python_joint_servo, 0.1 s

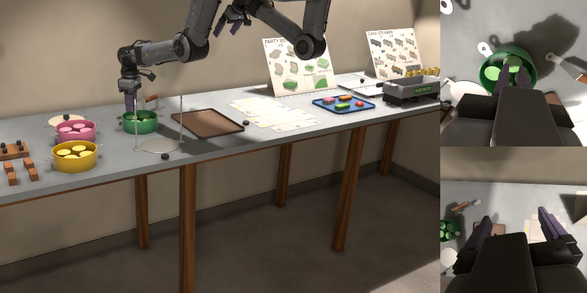R joints -4 1 -1 125 4 -86 -3, 490 -246 1138, 56 0 -83, 0 -100 0, 94. L joints 18 -4 -1 61 17 -79 14, 525 227 880, 1 0 -100, 48 -88 0, 19. Torso joints 651. Base. Camera -898 1161 1469, 64 -65 -41, -70 -71 4
right.servo_j([-0.072, 0.009, -0.021, 2.177, 0.074, -1.507, -0.053])
right.gripper.move(0.094)
left.servo_j([0.322, -0.065, -0.021, 1.072, 0.300, -1.381, 0.244])
left.gripper.move(0.019)
torso.move(0.651)
base.move(0.000, 0.000, 0.000)

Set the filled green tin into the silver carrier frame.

right.servo_j([-0.072, 0.009, -0.019, 2.177, 0.074, -1.507, -0.055])
left.servo_j([0.376, -0.093, -0.076, 1.064, 0.465, -1.434, 0.413])
left.gripper.move(0.016)
